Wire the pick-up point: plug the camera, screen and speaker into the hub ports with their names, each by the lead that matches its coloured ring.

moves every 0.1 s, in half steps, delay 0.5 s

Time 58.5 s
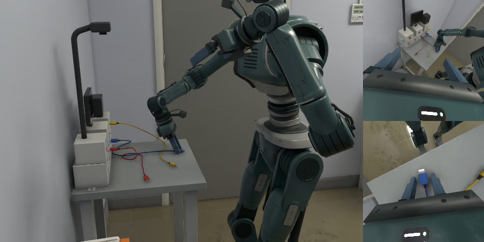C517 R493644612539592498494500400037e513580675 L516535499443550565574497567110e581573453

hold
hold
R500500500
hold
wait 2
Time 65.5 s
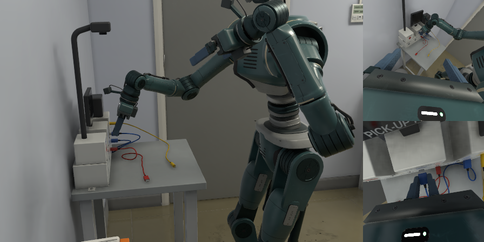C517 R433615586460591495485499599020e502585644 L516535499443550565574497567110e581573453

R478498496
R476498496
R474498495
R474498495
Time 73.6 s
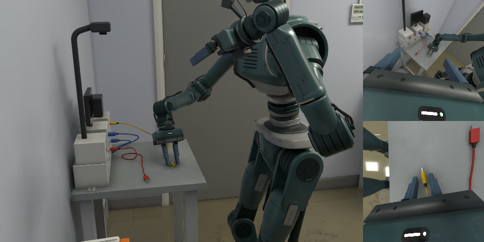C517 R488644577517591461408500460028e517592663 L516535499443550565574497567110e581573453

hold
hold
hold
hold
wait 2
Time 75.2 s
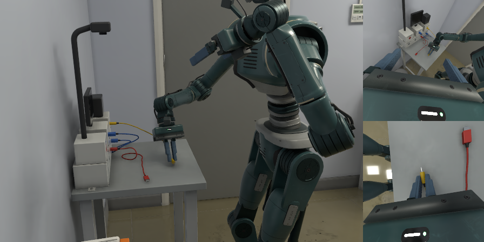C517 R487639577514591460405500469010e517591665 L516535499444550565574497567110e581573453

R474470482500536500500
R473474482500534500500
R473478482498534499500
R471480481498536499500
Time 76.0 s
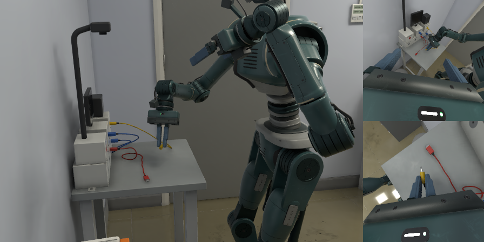C517 R477623570491590458402500521010e514592659 L516535499444550565574497567110e581573453

R466504477500534500500
R468508478500534500500
R470512478499536502500
R471516479499536502500
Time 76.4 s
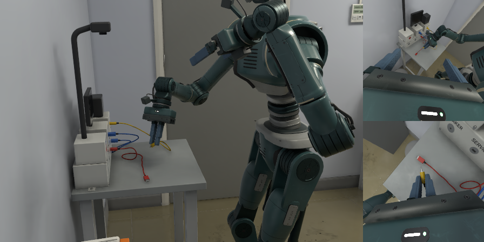C517 R471619565479590461412500547010e512593651 L516535499443550565574497567110e581573453

R473520482500534500500
R474524484500536500500
R476526485499536502500
R476530483499534502500
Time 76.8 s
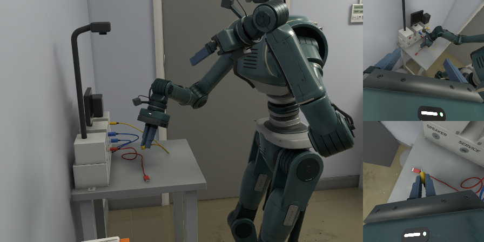C517 R463620560470590468427500569010e511594642 L516535499443550565574497567110e581573453

R476532483500534500500
R476532485500534500500
R475528487500530500500
R472522488500524500500
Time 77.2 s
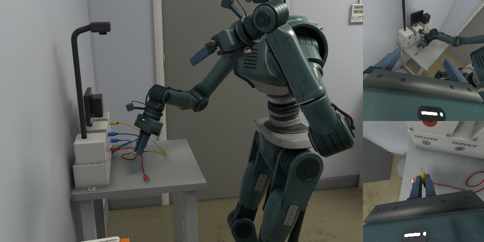C517 R457624556462590478449500586010e512595632 L516535499443550565574497567110e581573453

R469516491499516502500
R469512493
R474506497
R486500497498500499500
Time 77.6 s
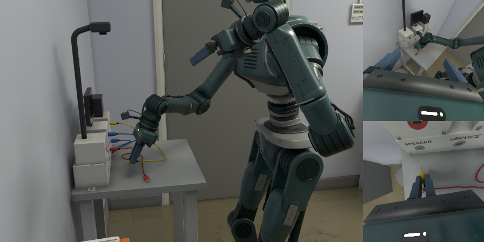C517 R451631552457589489473499596010e513595623 L516535499443550565574497567110e581573453

hold
R500500500
hold
hold
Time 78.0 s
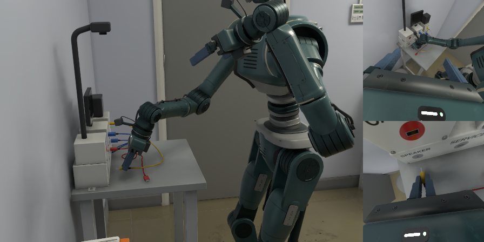C517 R445635550455589494486499599010e512592616 L516535499443550565574497567110e581573453

R498500499
R494498498501498498500
R491496497
R491498497501500496500
R491498495
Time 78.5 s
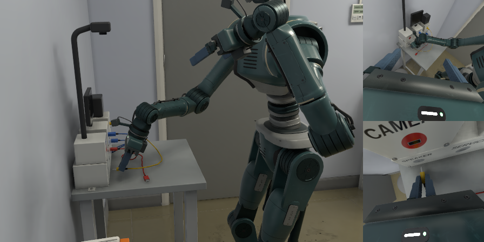C517 R443635550455589494486500599010e511591615 L516535499444550565574497567110e581573453

R491498497
R488500498
R487500500
R490500498
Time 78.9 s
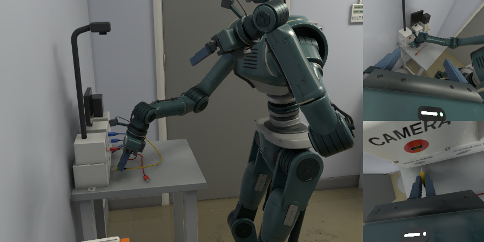C517 R441635549456590494485500599010e510590614 L516535499443550565574497567110e581573453

R488500498
R486498497
R482498496
R482498496
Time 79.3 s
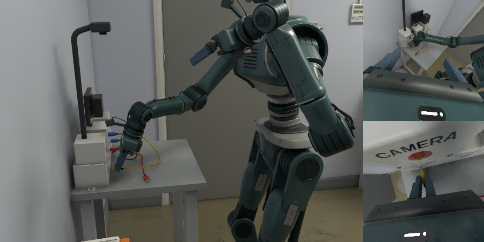C517 R439635549457590494485499599010e509588612 L516535499443550565574497567110e581573453

R480498497
R476500496
R474500495498498506500
R470498495
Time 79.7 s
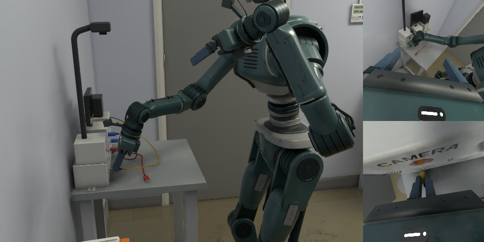C517 R438635549458591495485499599010e508587611 L516535499443550565574497567110e581573453

R498504499500500500500
R504504499
hold
hold
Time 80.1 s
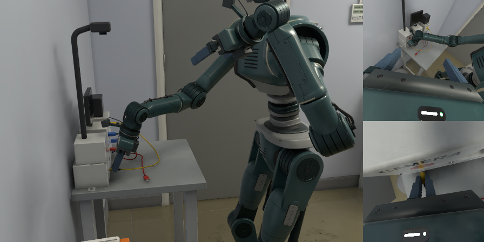C517 R437635548460591495486499599010e507585609 L516534500443550565574497567110e581573453

hold
hold
R508504501
R513504500
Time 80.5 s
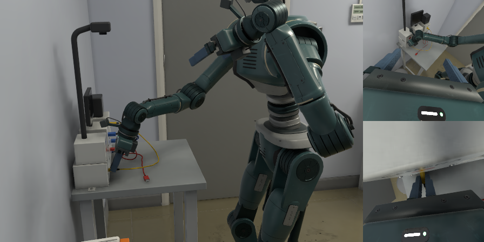C517 R436635548459591495486499599010e507585609 L515535499444550565574497567110e581573453

hold
hold
hold
R502498501500500500500
hold
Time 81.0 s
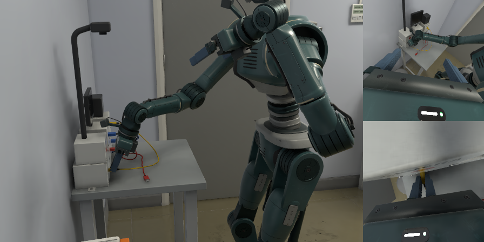C517 R436635548459591495486499599010e507585609 L516535499444550565574497567110e581573453

hold
hold
R500500500
hold
hold
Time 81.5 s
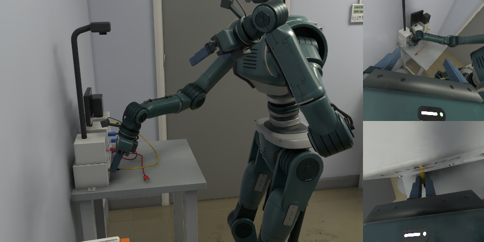C517 R436635548458591495486499599010e507586610 L516535499444550565574497567110e581573453

hold
R500500500500500500518
hold
hold
hold
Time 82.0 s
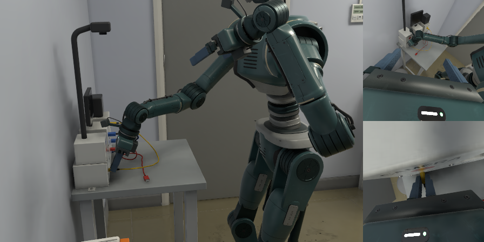C517 R436635548458591495485499599010e507585609 L516535499443550565574497567110e581573453

R504498501
R514488503501500496500
R524478504501498496505
R528470504499490497500
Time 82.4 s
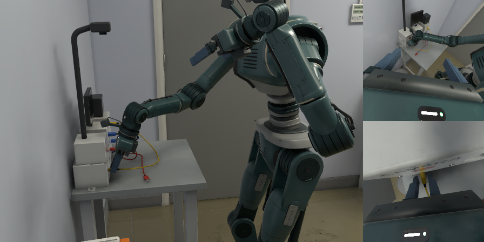C517 R436635548458591495485499599028e507585609 L516535499443550565574497567110e581573453

R528470504498480499500
R522478504500472500500
R518492502500466500500
R518498504500464500500
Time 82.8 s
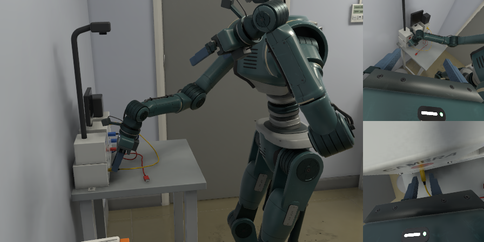C517 R438633549459591495485499599030e507586610 L516535499444550565574497567110e581573453

R518498504500464500500
R518498502499464497500
R518498502499464497500
R519498505500464500500
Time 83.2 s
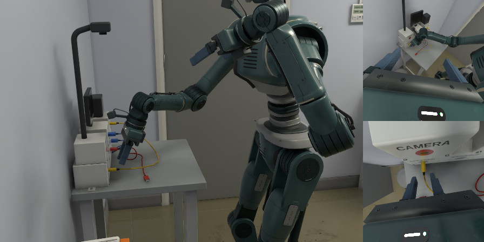C517 R444628550461591488469499595033e508589616 L516535499444550565574497567110e581573453

R521498506500464500500
R519498505500464500500
R520500503500466500500
R520500503501466498500
